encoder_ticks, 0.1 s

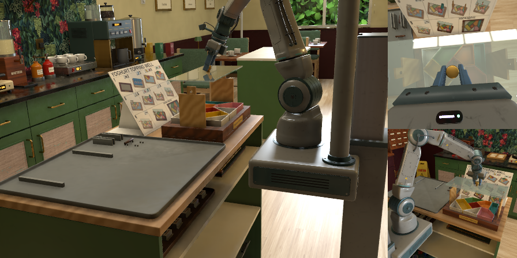R joints 13 16 -34 103 34 51 -65, 491 -300 260, 41 1 -91, 2 -100 0, 29. Torso joints 537. Base. Camera -136 1302 493, 39 -88 -28, -92 -39 -4
2193,2226,1656,3223,2434,2629,1313,29,537,0,0,2048

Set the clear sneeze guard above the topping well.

2195,2227,1657,3230,2437,2622,1307,17,537,0,0,2048
